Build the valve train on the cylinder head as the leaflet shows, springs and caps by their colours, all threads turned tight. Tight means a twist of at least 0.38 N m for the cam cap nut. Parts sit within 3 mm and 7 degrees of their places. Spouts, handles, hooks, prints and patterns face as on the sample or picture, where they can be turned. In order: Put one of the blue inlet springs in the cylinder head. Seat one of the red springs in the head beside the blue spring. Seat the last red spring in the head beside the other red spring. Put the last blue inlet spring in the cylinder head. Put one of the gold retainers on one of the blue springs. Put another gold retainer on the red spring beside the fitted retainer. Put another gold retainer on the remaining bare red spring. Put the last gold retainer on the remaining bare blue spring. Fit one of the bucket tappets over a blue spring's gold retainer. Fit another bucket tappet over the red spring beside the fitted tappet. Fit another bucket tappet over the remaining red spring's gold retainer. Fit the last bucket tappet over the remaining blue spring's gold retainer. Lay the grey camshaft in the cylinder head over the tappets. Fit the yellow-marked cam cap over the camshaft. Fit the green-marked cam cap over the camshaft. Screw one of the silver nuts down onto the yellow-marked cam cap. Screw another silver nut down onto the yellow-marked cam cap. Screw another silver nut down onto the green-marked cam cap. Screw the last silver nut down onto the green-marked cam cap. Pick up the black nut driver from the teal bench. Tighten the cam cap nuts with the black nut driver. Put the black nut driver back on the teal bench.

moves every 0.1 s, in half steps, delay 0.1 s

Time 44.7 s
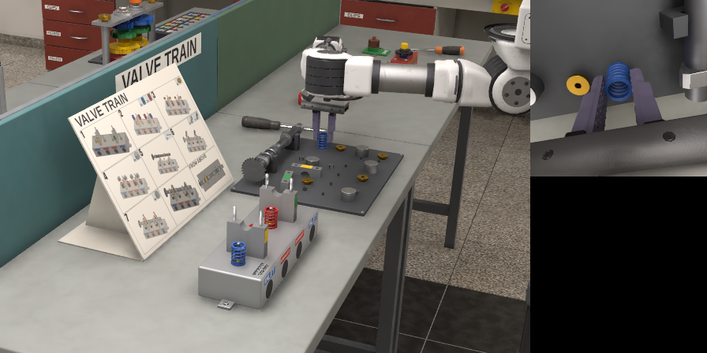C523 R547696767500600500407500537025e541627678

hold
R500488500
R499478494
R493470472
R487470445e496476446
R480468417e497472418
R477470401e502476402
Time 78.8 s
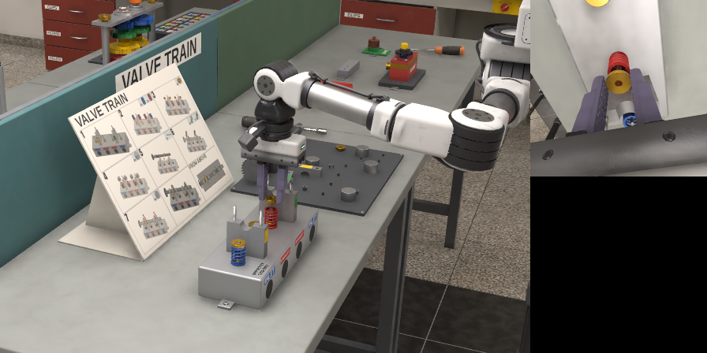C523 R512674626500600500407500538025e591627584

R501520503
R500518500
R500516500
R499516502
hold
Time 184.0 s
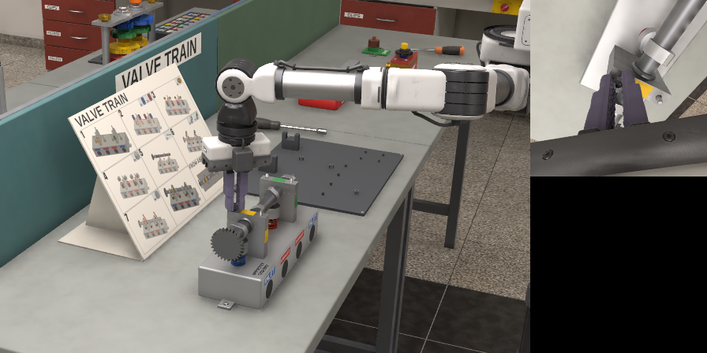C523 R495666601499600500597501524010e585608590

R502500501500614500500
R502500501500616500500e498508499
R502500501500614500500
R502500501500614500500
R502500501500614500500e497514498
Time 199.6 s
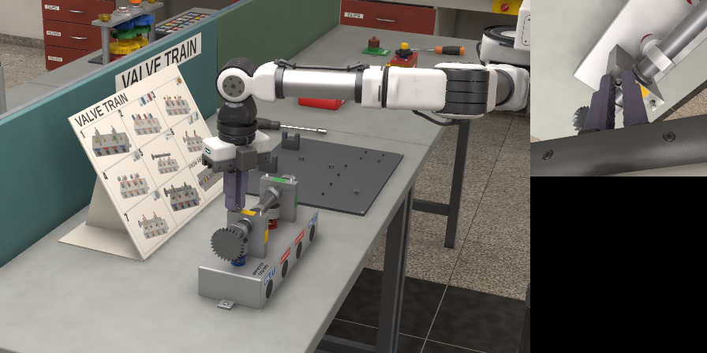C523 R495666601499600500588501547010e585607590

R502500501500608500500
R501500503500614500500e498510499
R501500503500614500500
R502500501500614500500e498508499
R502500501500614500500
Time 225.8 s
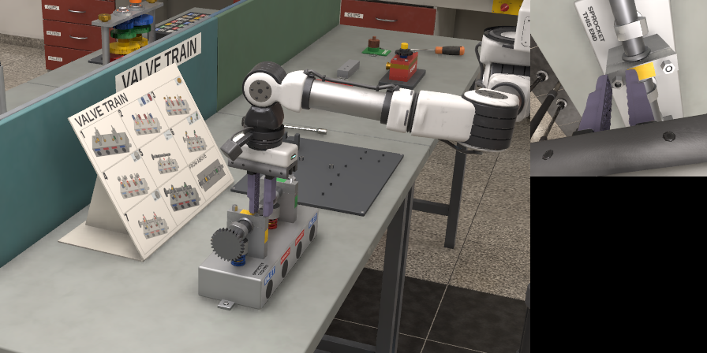C523 R507666596500600500406500535017e595618583

R500500500501390498500
R500500500501390498500e502490501
R500500500500390500500
R500500500500390500500e502486501
R500500500501390498500
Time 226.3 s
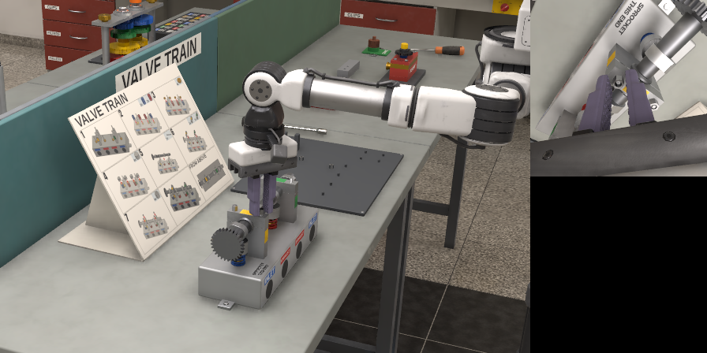C523 R507666596500600500419500442017e595615583

R500500500501390498500e501484503
R500500500500390500500
R500500500498390499500e501486503
R500500500501390498500
R500500500501390498500e501484503
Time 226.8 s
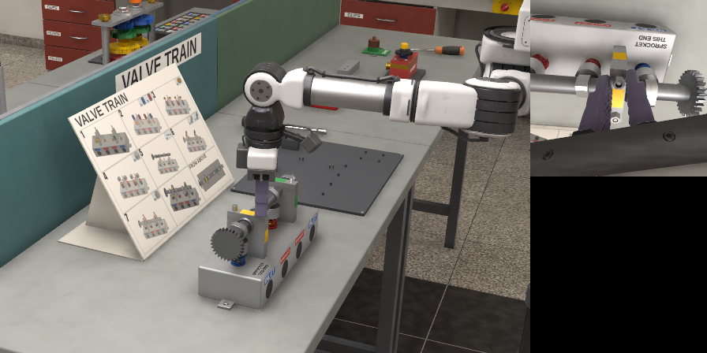C523 R507666596500600500503500400017e596612584

R500500500500390500500
R500500500500390500500e502478504
R502500501501390498500
R500500500501390498500
R500500500501392498500e500484504
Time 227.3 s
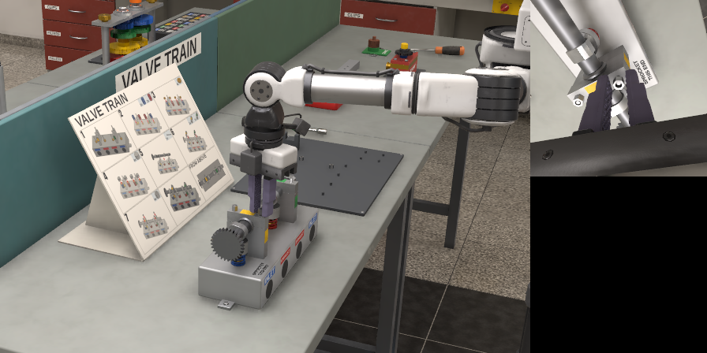C523 R507666596500600500590500455017e596608585

R500500500500392500500
R500498500498390499500e501478506
R500502500500402500500
R500500500500422500500
R501502498500442500500e500488504
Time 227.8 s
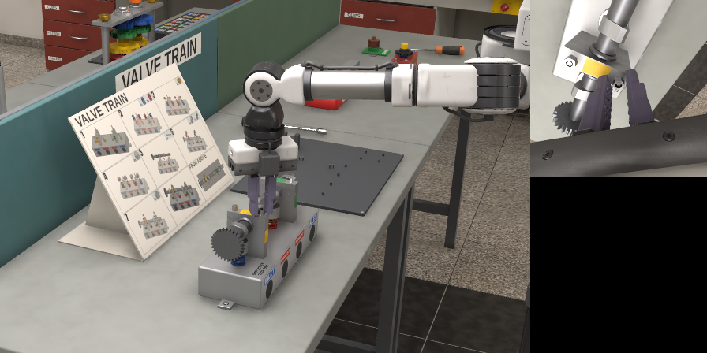C523 R506666596500600500594500535017e596604586

R500502500500454500500
R500504500500468500500
R500502500500484500500
hold
hold
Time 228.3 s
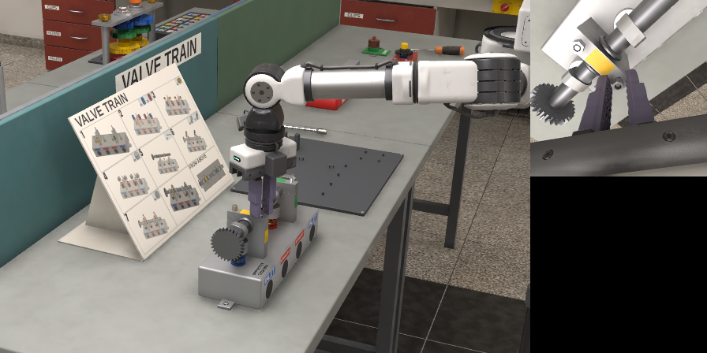C523 R507667596500600500579500561017e596602586

R500500500500500500484
hold
hold
hold
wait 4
R502500501500514500500
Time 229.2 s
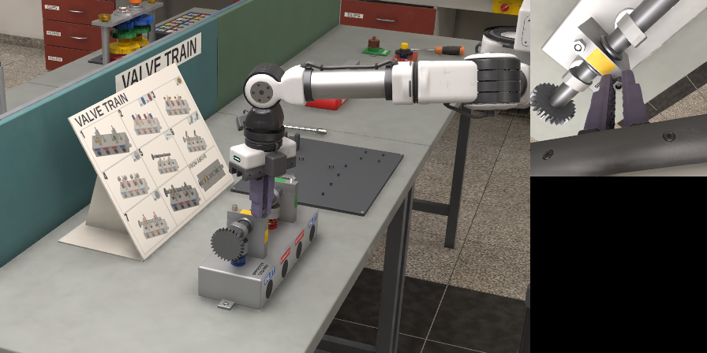C523 R506667596500600500579500561010e596602586

R502500501500534500500
R502500501500562500500e498512496
R500500500500590500500e500514496
R500500500500608500500
R500500500500614500500e500518496
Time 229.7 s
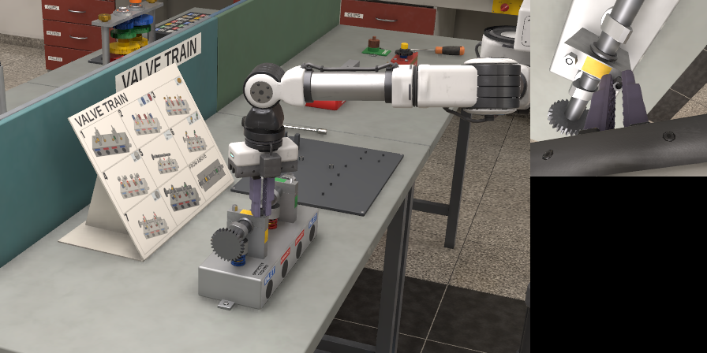C523 R506667596500600500597500525009e596604585

R500500500500614500500
R500500500502612501500e500516496
R500500500502612501500
R500500500499614502500e499512497
R500500500499614502500
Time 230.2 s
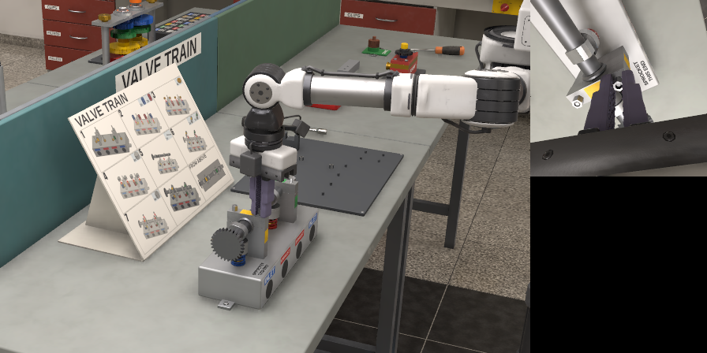C523 R507667596500600500573500431010e596609584

R500500500500614500500e499516497
R499498502500614500500
R499498502502614501500e501510498
R499498502502612501500
R500498500501612503500e501506498
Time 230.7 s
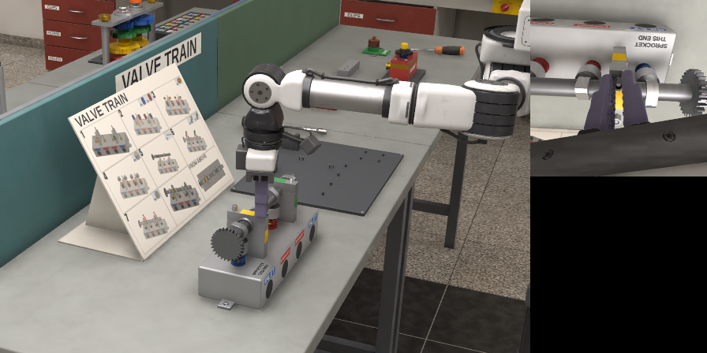C523 R507667596500600500470500405009e595613584

R500498500501614503500
R499498502499614502500
R499498502500614500500e498512499
R499498502500614500500
R499498502502614501500e500504500
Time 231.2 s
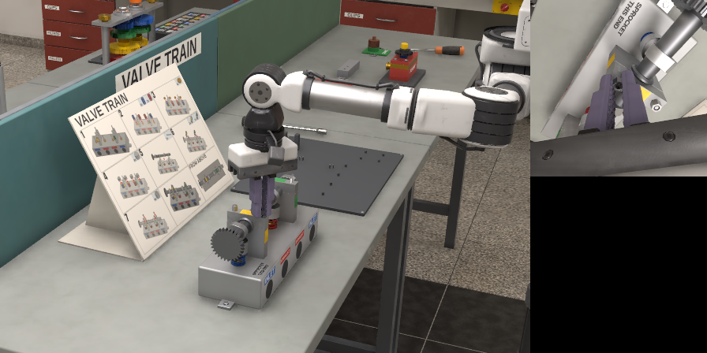C523 R507667596500600500406500465010e595616583

R499498502501614503500
R499498502501614503500e501508498
R499498502499614502500
R499498502500612500500e500504500
R499498502500612500500
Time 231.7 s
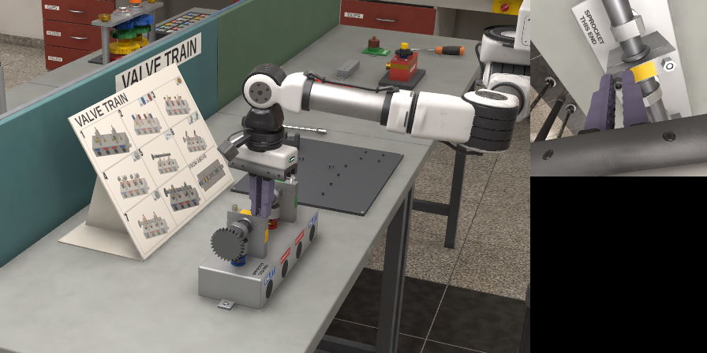C523 R507667596500600500421500561010e595618583

R499498502502602501500e500504500
R499498502502580501500
R499498502502552501500
R499498502500524500500
hold
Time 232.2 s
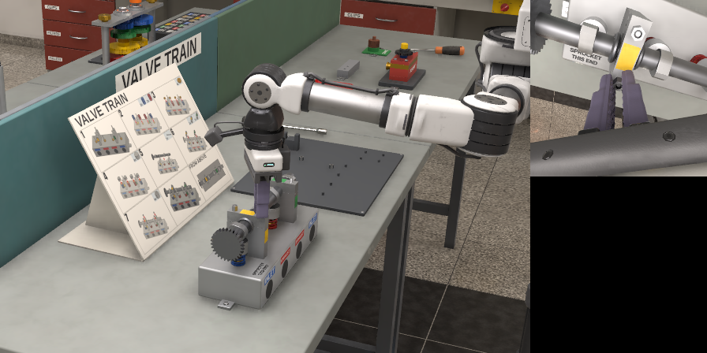C523 R507667596500600500487500599010e595620583

hold
R499498502502500501510
R499498502502500501507
hold
hold
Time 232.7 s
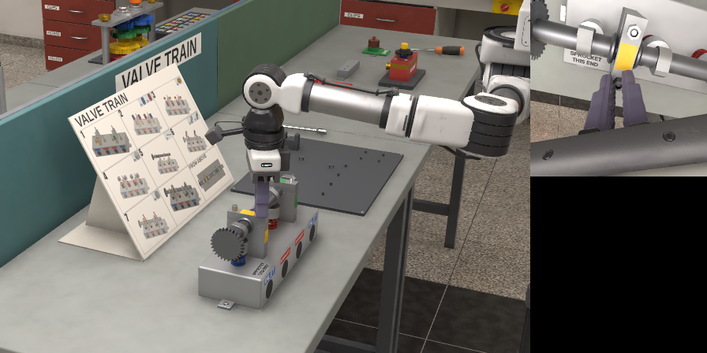C523 R506667596500600500490500600019e595620583

R501500498500494500500
R501500498500476500500
R501500498500452500500e503494499
R500500500500424500500
R500500500500402500500e502486501
